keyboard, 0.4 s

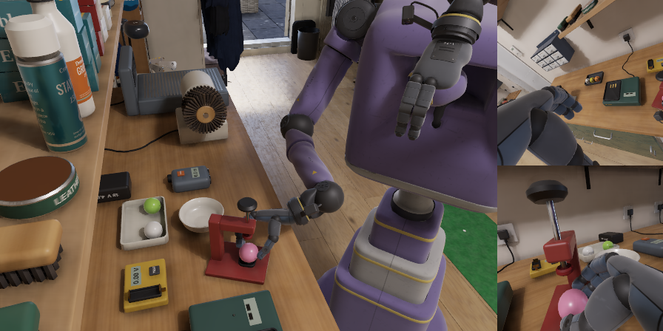R 3 623 568, -47 62 -63, -85 -13 51, 34, tips 17 13 106, 26 63 106, 7 63 106. L 263 281 532, 0 100 0, 52 0 85, 83, tips 17 11 104, 26 -92 107, 7 -92 107. Camera 669, 0 58 81, 100 0 0

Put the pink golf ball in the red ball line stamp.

R> z3 thumb 1 -18 2 index 0 13 3 middle 0 8 1
